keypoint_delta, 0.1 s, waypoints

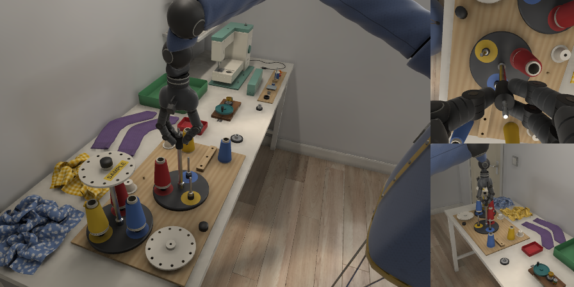R -90 520 750, -2 100 2, -97 -2 23, 13, tips 0 -19 176, 15 16 177, -15 16 177. Base. Camera 1503, 2 58 81, 100 -4 0

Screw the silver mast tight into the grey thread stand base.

R501500503507499509489499485t500495500i500506500m500507500 B499500500
